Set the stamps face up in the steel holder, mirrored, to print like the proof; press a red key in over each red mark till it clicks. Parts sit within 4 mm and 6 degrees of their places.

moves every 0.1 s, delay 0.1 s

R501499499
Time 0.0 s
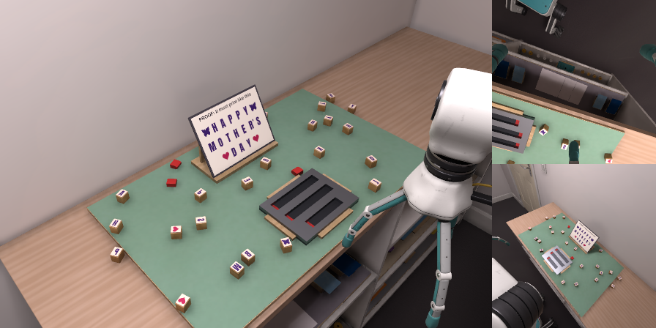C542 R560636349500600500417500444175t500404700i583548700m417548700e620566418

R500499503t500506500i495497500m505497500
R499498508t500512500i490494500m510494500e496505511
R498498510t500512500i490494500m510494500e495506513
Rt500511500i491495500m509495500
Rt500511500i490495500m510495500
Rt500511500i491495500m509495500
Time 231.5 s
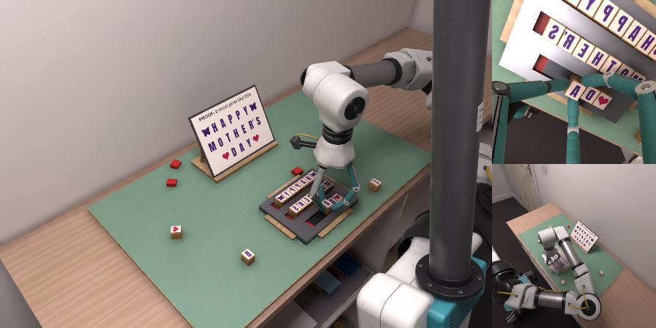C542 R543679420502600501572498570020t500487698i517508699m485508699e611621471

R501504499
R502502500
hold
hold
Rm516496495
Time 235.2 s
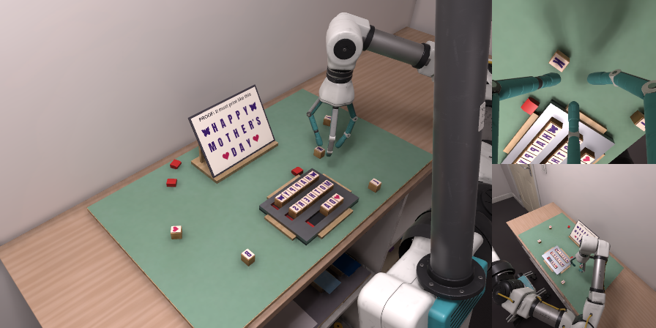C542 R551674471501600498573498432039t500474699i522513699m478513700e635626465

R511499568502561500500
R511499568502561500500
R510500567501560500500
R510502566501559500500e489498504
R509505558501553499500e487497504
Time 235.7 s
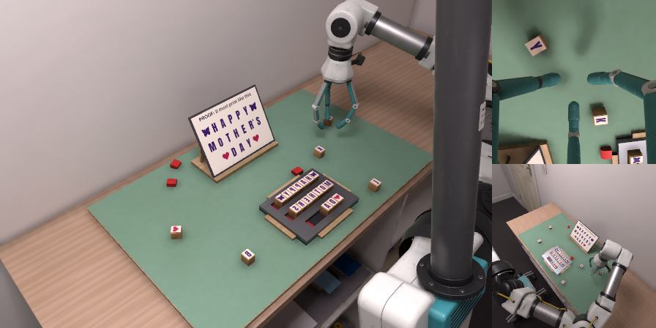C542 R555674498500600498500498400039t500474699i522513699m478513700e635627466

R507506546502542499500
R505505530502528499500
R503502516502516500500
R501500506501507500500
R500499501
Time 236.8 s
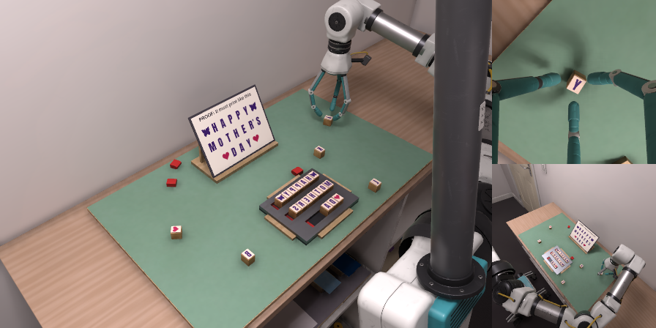C542 R558679514500600500454500411039t500474699i522513699m478513700e631627467

hold
R500505498
hold
hold
hold
Rt500502500i498499500m503499500
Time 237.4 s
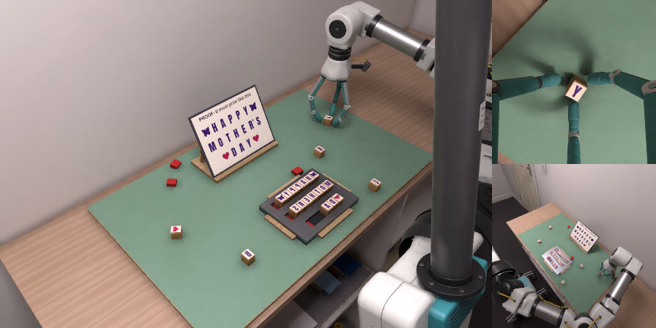C542 R558683514499600500455500411039t500474699i522513699m478513700e633629467

Rt500507500i493496500m508496500
Rt500511500i490494500m509495500
Rt500503499i495497498m505497498
Rt500505498i491495496m509495496
Rt500506497i487494495m513493495
hold
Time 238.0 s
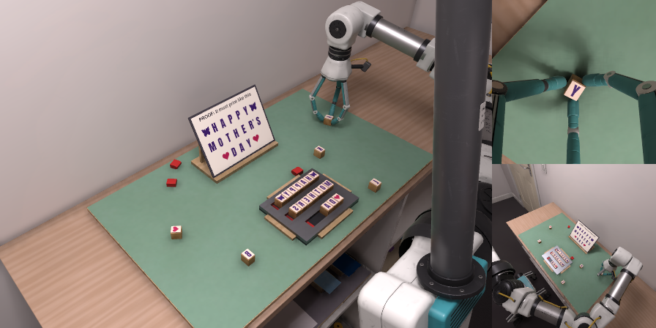C542 R558683514499600500455500411024t500483698i517508699m484508699e633629467

hold
Rm513496496
R500496499
R500493499
R500487499
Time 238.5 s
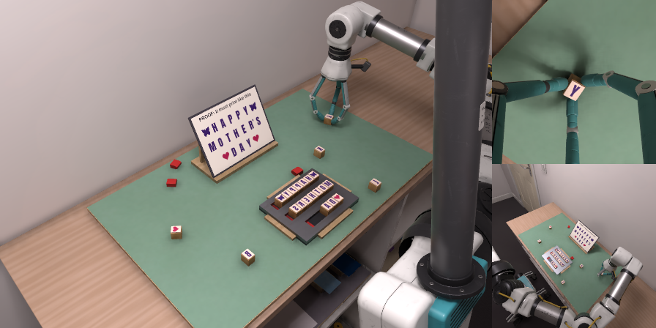C542 R558683514499600500455500411021t500485697i516507698m484506698e633629467

R500481497500499500500m513497496
R499475490500494500500
R497471481500486500500t500503499
R493473464500472499500m513496496
R490479449500458499500
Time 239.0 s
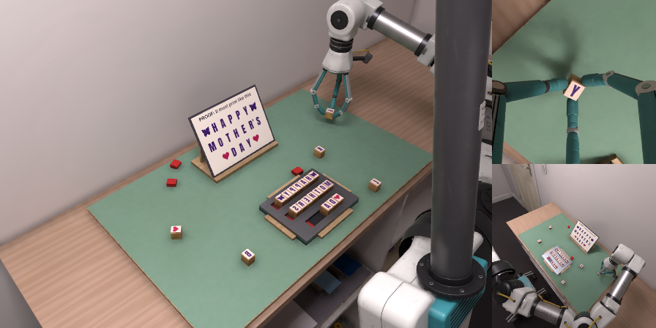C542 R557675511499600500462500407021t500485697i516507698m484507698e632627467

R488487436500448499500e510497496
R488493430500443500500
R488496427500441500500
R487498426499440500500
R486498426499439500500i487496496
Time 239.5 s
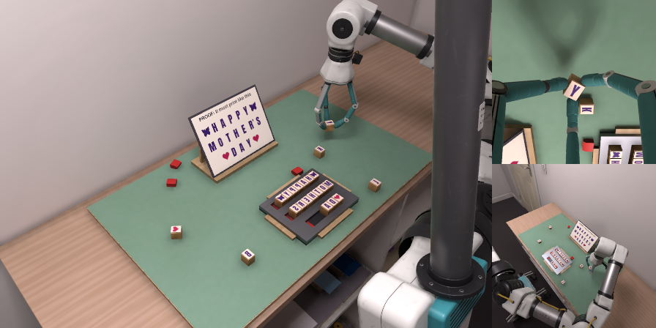C542 R553671487500600501531501405021t500485697i516507698m484507698e635625465

R487499426499439500500
R487499426499439500500e491498503
R487499426499440500500m513497496e487496504
R486499426499440500500e482494505
R487499426500440500500e478491505
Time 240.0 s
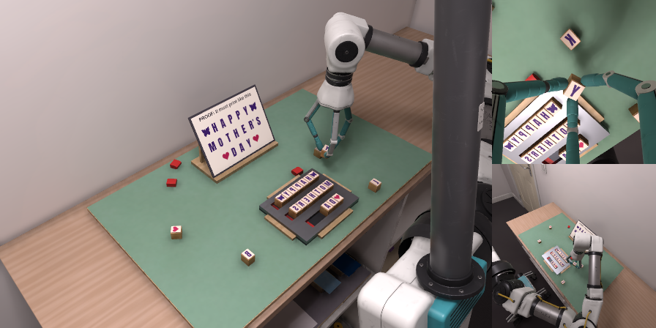C542 R547671459499600501590501457021t500485697i516507698m484507698e632625466

R487499426500440500500
R487499426499440500500
R487503427499441500500
R487506431499443500500
R490508442499453500500e464495505
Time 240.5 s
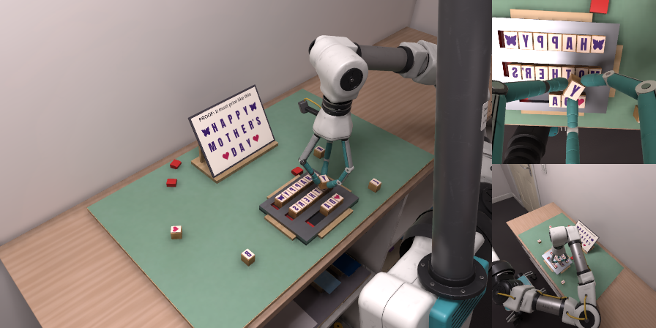C542 R542672431500600500593500536021t500485697i516507698m484507698e620620469

R493508457499465500500m514497496
R496506474499479500500
Rt500503500
R500501494
hold
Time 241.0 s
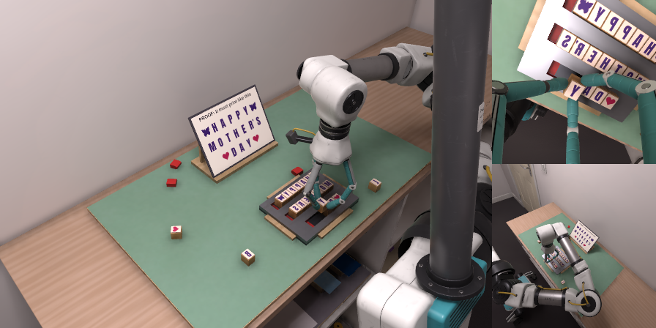C542 R539674417500600500573500569021t500485697i516507698m484507698e608618470

Rt500503499i486497496
hold
R500500498
R500504498501500499500
R500509498502500498500
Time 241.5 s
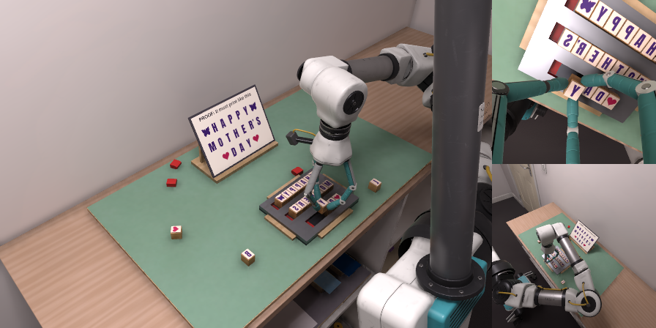C542 R539675417500600499573501569021t500485698i516508698m484507699e608619470

R500512498
R500512498
R500511499
R500509499
R500508499
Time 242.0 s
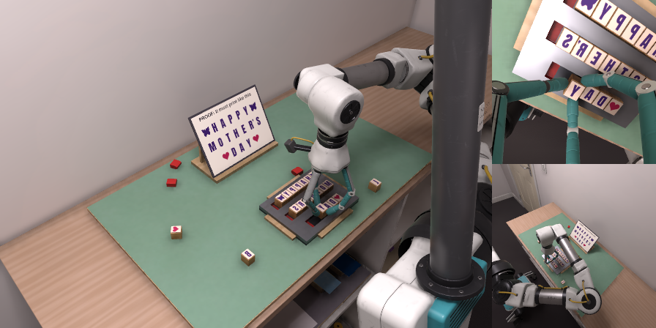C542 R540679417501600501572498569021t500485698i516508698m484507699e606620471

R500506500
R501503500
R501501500
R501500500
hold
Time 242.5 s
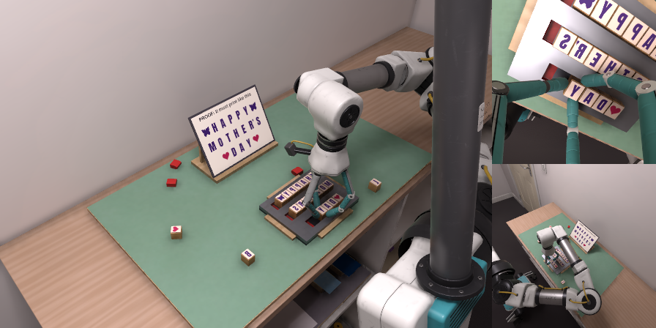C542 R540681417501600501573498569021t500485698i516508698m484507699e607621471

hold
hold
Rt500502500i490497497m511497497
Rt500501500i496499499m504499499
Rt500499500i501500500m499500500
Rt500499500i501501500m499501500
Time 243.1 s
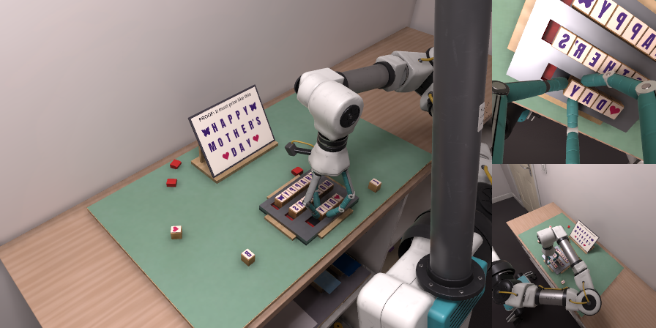C542 R540682418501600501572498569022t500485698i517508699m483507699e607622471

Rt500498500i502501500m499501500
Rt500497500i502501500m499501500
Rt500494500i504503500m496503500
Rt500493501i503503500m496504500
Rt500494501i502503500
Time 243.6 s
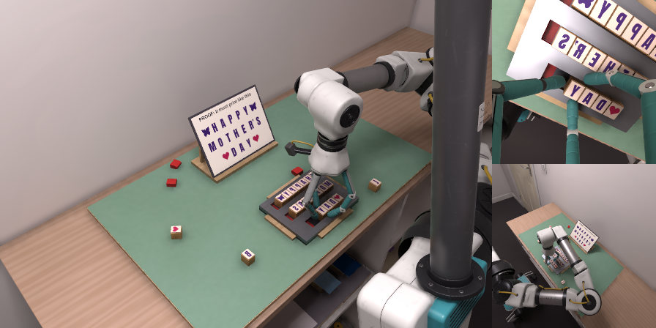C542 R540682418501600501572498569032t500479698i521510699m480510699e607622471

Rm499502500
R500498498t500498501i501502501
R500495498i501501501
R500491498
R500486498m499501500
R499483498
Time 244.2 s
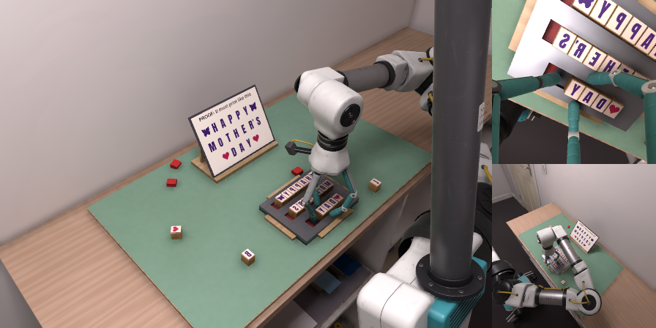C542 R540681418501600501572498569039t500474700i523513700m478512699e607621471

R492483497501498500500
R481485495500495500500
R461489492500488500500e462490498
R443492489500483500500
R430495487500479500500
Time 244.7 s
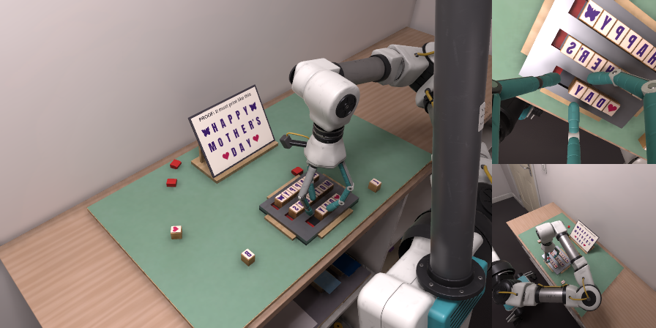C542 R535675417501600501569498572040t500474700i523513700m477513699e602618471

R423497485500477501500
R420498484500476501500
R419499484500475501500e431500482
R419499484500475501500e433501478
R419500484500475502500e436501474
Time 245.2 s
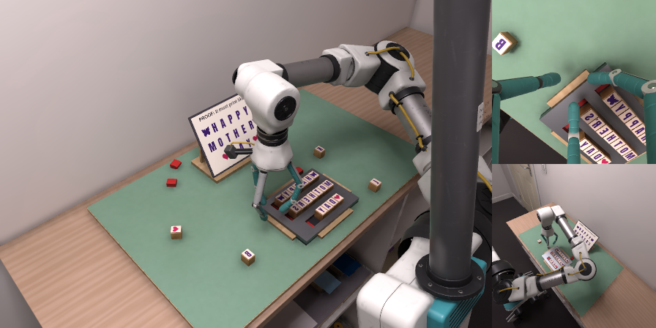C542 R506674412502600501545499589040t500474700i523513700m477513699e573616466

R420499484500475502500e438503471
R420500484500475502500e440504468
R421502484500476501500e441505464
R425504485500477501500
R438506488500481501500
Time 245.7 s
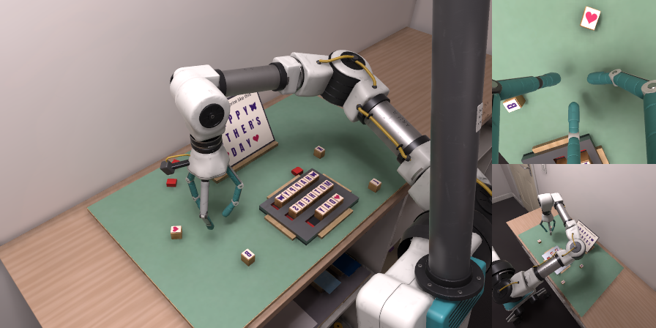C542 R475674407501600500513499599040t500474700i523513700m477513699e548616454

R454506490500485502500
R473505494
hold
R495500498
hold
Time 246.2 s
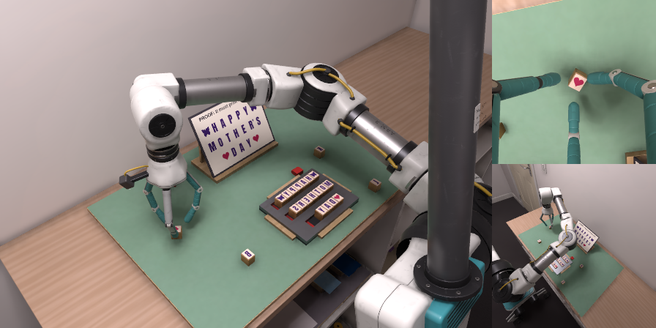C542 R457677403500600500494500600040t500474700i523513700m477513699e535618445

R499499499500500500500
hold
hold
R501507499
R501514500
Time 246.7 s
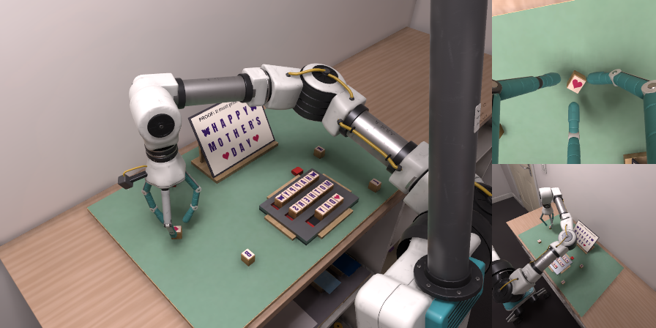C542 R457677403500600500493500600040t500474700i523513700m477513699e535618445

R500518500
R500517500
R500512498
hold
hold
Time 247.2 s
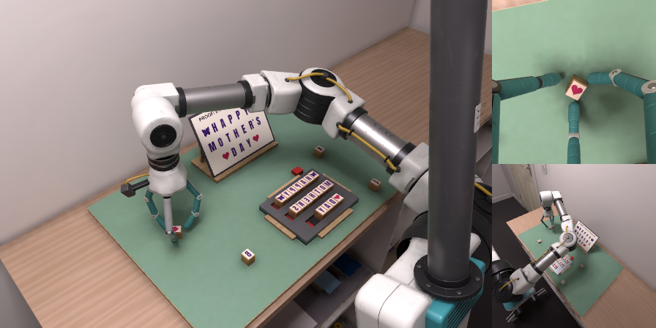C542 R457683404500600500493500600040t500474700i523513700m477513699e535621446

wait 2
Rt500503500i497499500m502499501
Rt500509500i493496500m507496501
Rt500511500i491495500m510494500
Rt500504498i495497498m505497498
Rt500506497i490494496m510495496
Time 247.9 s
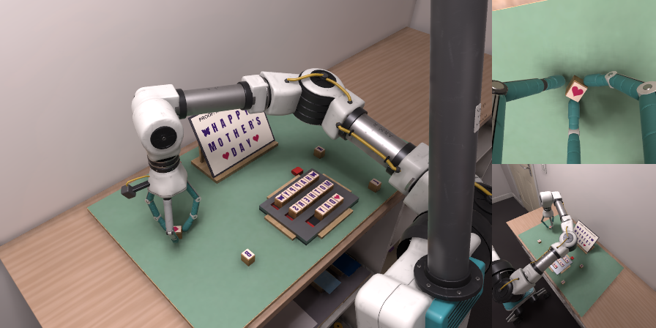C542 R457683404500600500493500600026t500482700i517510700m482510700e535621446

Rt500508497i485492495m514493495
Rt500508498
hold
R500498499i486495495
R500496499m514495495
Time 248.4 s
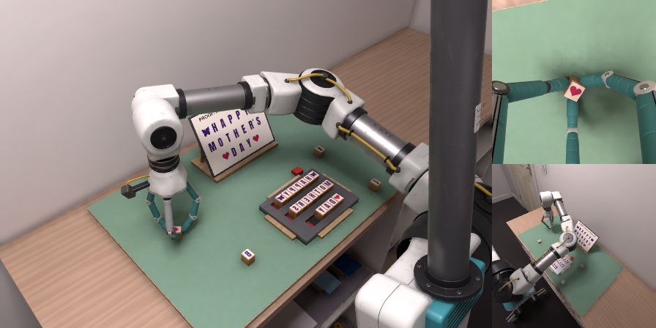C542 R457683404500600500493500600020t500487698i516507699m483507699e535621446

R500493499
R500488499
R502482499500501500500
R510476500500503499500
R522472501500507499500
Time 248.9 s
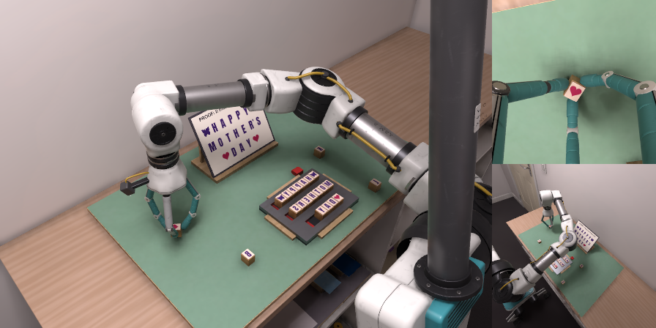C542 R457680404500600500493500600020t500487698i515507699m484507699e535620445

R543474504501514500500
R563478507501520500500
R578486509500525500500
R586493511500527499500e566495540
R590497511499528499500
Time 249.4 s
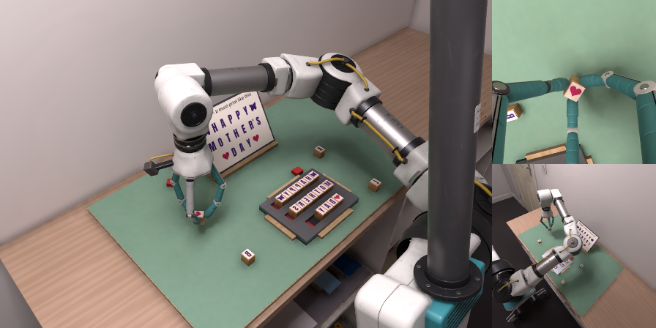C542 R473671406499600501512499599020t500487698i515507699m484507699e547615453

R591499510500529499500
R592499510500529499500m514496495
R591500510500529498500
R589503510499529498500e581505520
R585506509499527498500
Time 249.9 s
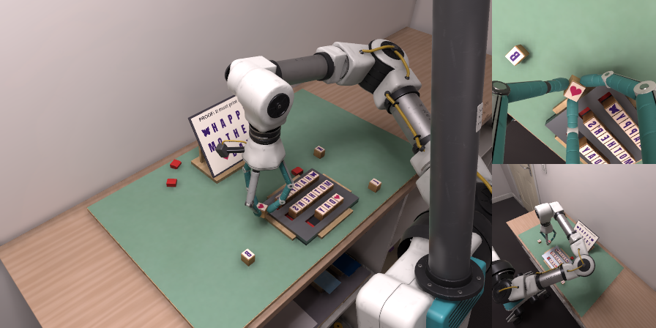C542 R508671411499600501548500588020t500487698i516507699m484507699e575614466

R571509507500523499500
R553509504500517499500
R531507502
R515504500500505498500
hold
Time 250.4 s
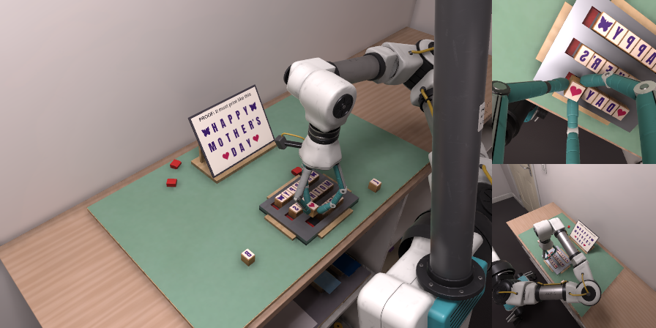C542 R534674414499600500571500570020t500487698i516507699m484507699e600617470

hold
Ri485496495m514496496
hold
R500500498
R500504498502501501500
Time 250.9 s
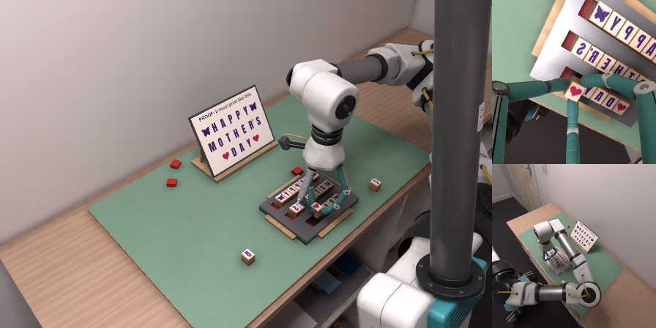C542 R536675414501600500572499569020t500487697i515507699m483508699e601617470

R500509497504501501500
R500512497504501501500
R499513498
R500512498
R500510499
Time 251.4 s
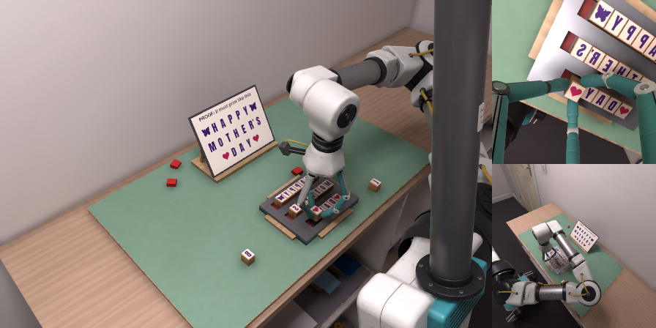C542 R536678414500600503573498568020t500487697i515507699m483508699e599618470

R500507499
R501505499
R501503500
R502502500
Rt500505499m515497496
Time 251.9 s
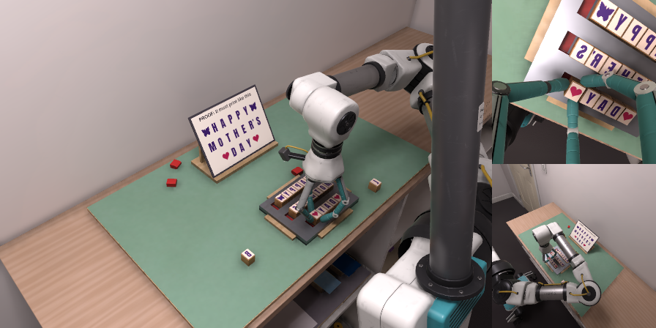C542 R536681414500600504573498568020t500487697i515507699m483508699e600619471

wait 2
Rm515496495
hold
Ri484495494
Rt500503499i488497496m511497497
Rt500501500i496499499m504499499
Rt500499500i501500500m499500500
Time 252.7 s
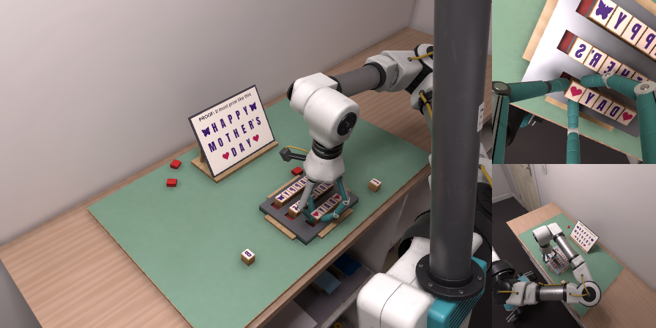C542 R536682414500600504573498568020t500487698i516508699m483508699e600620471

Rt500499500i501501500m499501500
Rt500498500i501501500m499501500
Rt500498500i501501500m498502500
Rt500493500i504503500m496503500
Rt500491501i505504500m495504500
Rt500492501m498502500
hold
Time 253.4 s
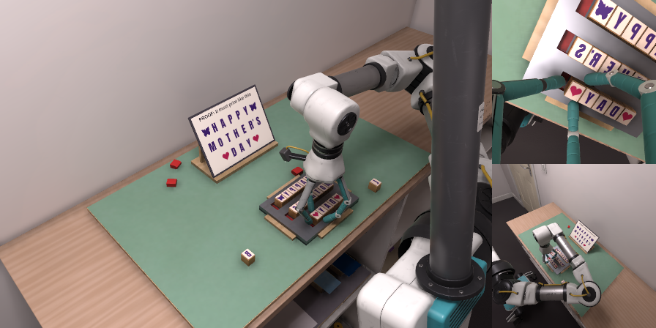C542 R536682414500600504573498568034t500479698i521511699m478512699e600620471

R500498499
R500495499t500499500
R500491499
R500486498e505493498
R500483498
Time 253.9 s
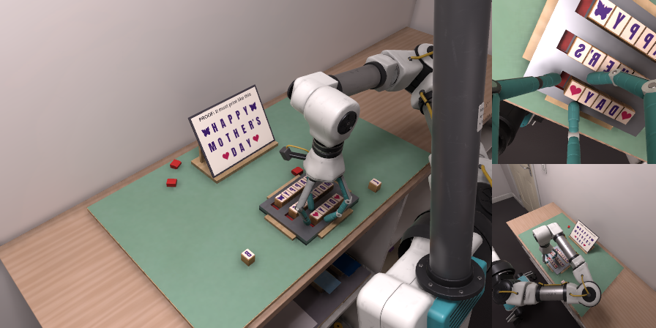C542 R536681414500600504573498568039t500474699i523512699m478513699e600619471

R500481498
R500481499
R500486499
R500491498
hold
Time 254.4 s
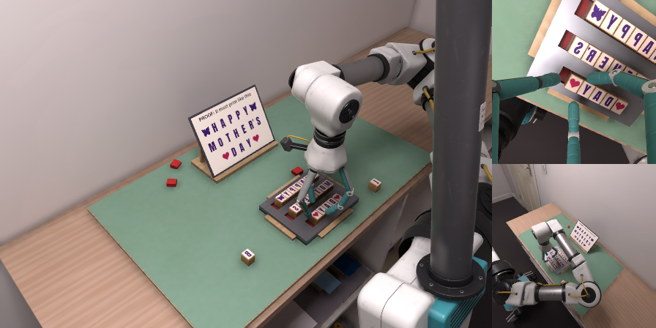C542 R536675414500600504573498568039t500474699i523512699m478513699e601616470

hold
hold
Rt500502501i501501500m499501500
Rt500508498
Rt500508498
Rt500508498
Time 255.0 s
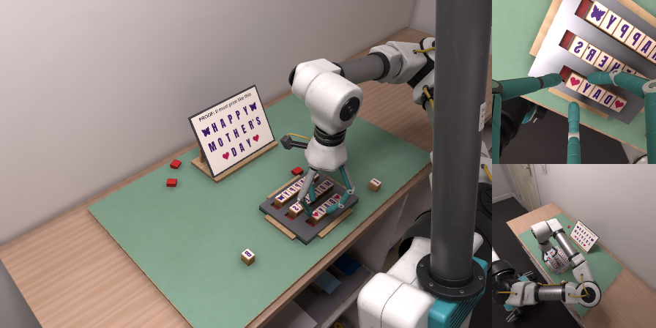C542 R536674414500600504573498568038t500477699i523513699m477513699e601615470

Rt500508497
Rt500508497
Rt500508497
Rt500508497
Rt500508497
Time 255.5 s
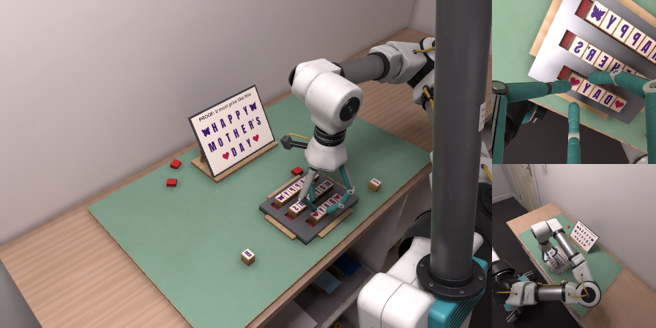C542 R536674414500600504573498568029t500491694i523513699m477513699e601615470

Rt500508496
Rt500508496
Rt500508496
Rt500507496
Rt500507496
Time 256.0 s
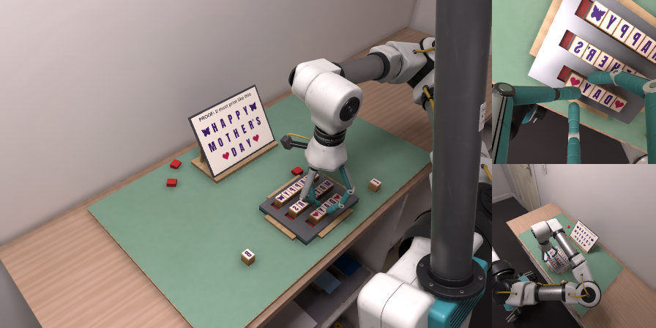C542 R536674414500600504573498568026t500505688i523513699m477513699e601615470

R498499499500502500500t500507496
R492497502499507501500t500507496
R482496506498514503500t500507495
R466496513496527506500t500507495
R451496519494539510500t500507495
